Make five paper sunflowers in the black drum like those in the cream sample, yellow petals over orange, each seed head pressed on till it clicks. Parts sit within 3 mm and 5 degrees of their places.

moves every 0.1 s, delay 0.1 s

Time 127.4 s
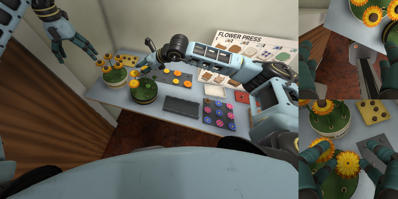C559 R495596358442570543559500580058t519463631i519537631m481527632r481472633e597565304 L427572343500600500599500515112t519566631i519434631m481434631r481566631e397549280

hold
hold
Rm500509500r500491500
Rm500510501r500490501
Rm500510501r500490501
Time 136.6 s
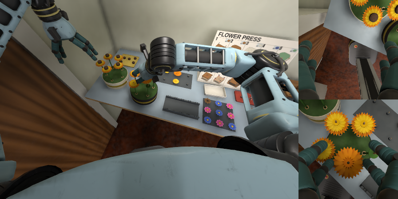C559 R497593335475584549588500547065t519459631i519541631m481534632r481466632e586560310 L427572343500600500599500515112t519566631i519434631m481434631r481566631e397549280

R506507491
R503508495
R501508497
R501508498
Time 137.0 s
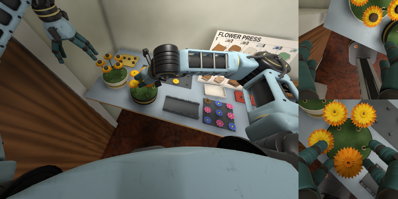C559 R499595332475584549589499547065t519459631i519541631m481534632r481466632e588561309 L427572343500600500599500515112t519566631i519434631m481434631r481566631e397549280

R500508499
R499509499
R498508499
R498507498
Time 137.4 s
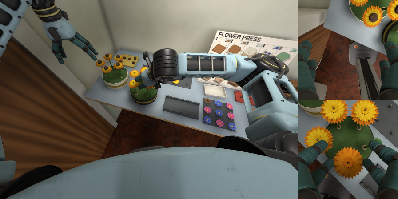C559 R499598332475584548589499547065t519459631i519541631m481534632r481466632e588562309 L427572343500600500599500515112t519566631i519434631m481434631r481566631e397549280

hold
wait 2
R500500499
hold
hold
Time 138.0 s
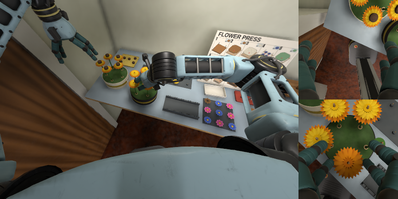C559 R499600332475584548589499547065t519459631i519541631m481534632r481466632e588563309 L427572343500600500599500515112t519566631i519434631m481434631r481566631e397549280

Rm500510500r500490500
hold
Rm500510500r500490500
Rm500507499r500494499
Rm500501499r500499499
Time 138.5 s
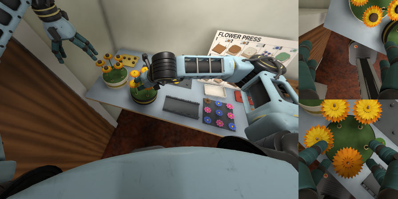C559 R498600332475584548589499547065t519459631i519541631m481542632r481458632e588563309 L427572343500600500599500515112t519566631i519434631m481434631r481566631e397549280

Rm500499500r500501500
Rr500502500
Rm500498500
hold
Rr500501500
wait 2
R501495499t500501500i500497500m500498500r500502500
R501491500t500507499i500488499m500489499r500511499
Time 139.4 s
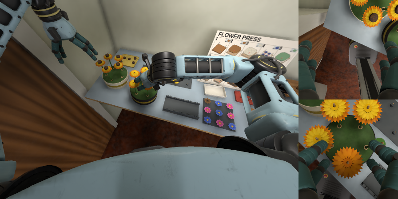C559 R498600332475584548589499547065t519459631i519541631m481541631r481458631e588563309 L427572343500600500599500515112t519566631i519434631m481434631r481566631e397549280

R504483502500499500500t500503500i500496500m500496500r500504500
R510479506499497500500t500510499i500486498m500485498r500515498
R523479515499494500500t500499500i500503500m500502500r500499500
R537483524499492500500t500499500
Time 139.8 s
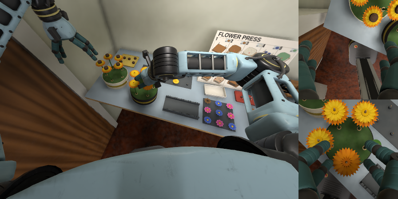C559 R499596332475584548588499548053t519464631i519533631m481534631r481465631e589561309 L427572343500600500599500515112t519566631i519434631m481434631r481566631e397549280

R548492532499489500500
R553501536499488500500
R553515537499487499500
R549527537499487499500
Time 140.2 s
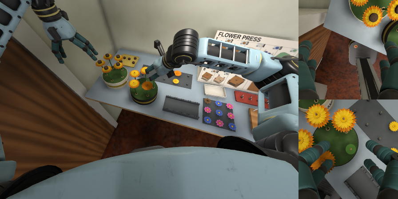C559 R512592341470585543582500557057t519463631i519536631m481537631r481464631e602560301 L427572343500600500599500515112t519566631i519434631m481434631r481566631e397549280

R546538535499487499500
R544545535500487499500
R543548534500487499500
R543549534500487499500
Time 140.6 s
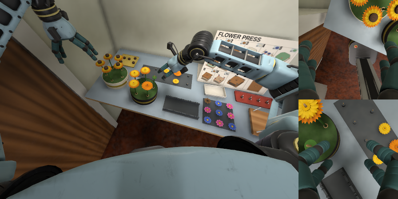C559 R527603353465586537573501568057t519463631i519537631m481537631r481464631e611562292 L427572343500600500599500515112t519566631i519434631m481434631r481566631e397549280

R542549533500487499500
R539546531500488499500
R532537525500490500500
R523527518501493500500
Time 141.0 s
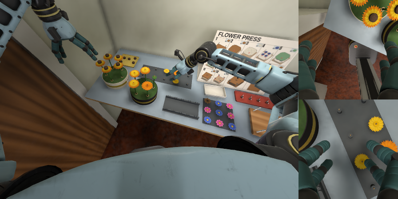C559 R540618364460586531562501578057t519463631i519537631m481537631r481463631e612566290 L427572343500600500599500515112t519566631i519434631m481434631r481566631e397549280

R513516509
R506507504
hold
R500500499500500499500
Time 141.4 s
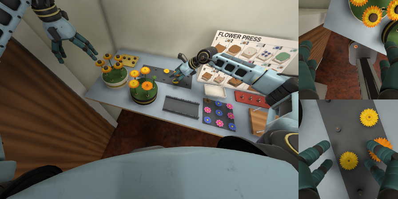C559 R545625369458586529557501582057t519463631i519537631m481537631r481463631e611568290 L427572343500600500599500515112t519566631i519434631m481434631r481566631e397549280

hold
hold
R499504499
R499510499
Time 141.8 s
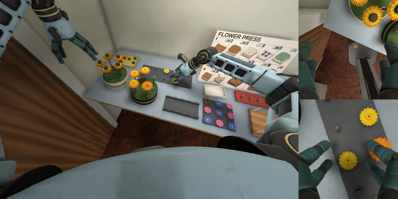C559 R546626369459586529557500582057t519463631i519537631m481537631r481463631e611568290 L427572343500600500599500515112t519566631i519434631m481434631r481566631e397549280

R500516498
R500519498
R500518498
R500516498
